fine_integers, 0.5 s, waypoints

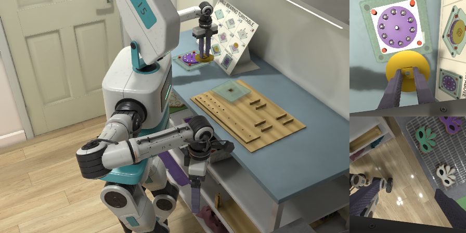R 323 -392 197, 0 0 -100, 0 -100 0, 128. L 208 677 88, 0 -2 -100, 76 65 -1, 26. Base. Camera 428 -1289 1194, -15 78 -61, 98 18 -2
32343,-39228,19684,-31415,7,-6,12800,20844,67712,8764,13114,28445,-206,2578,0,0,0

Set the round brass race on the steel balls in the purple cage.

32344,-39248,19664,-31415,9,0,12800,13570,74844,7379,12369,28811,-50,1348,-6,-1,0
